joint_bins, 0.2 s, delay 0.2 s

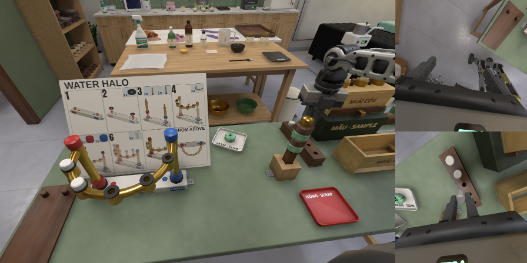R joints 104 77 -116 72 -83 79 -156, 413 -560 970, 1 0 -100, -50 -86 0, 20. L joints 7 113 2 102 114 -93 12, 341 454 1150, 0 0 -100, 0 -100 0, 110. Torso joints 463. Base. Head -23 41. Camera 117 -33 1344, 69 -29 -66, -39 -92 0

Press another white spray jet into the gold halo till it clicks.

149 125 118 155 130 136 139 1 128 128 128 128 128 128 128 255 128 128 128 128 128 128
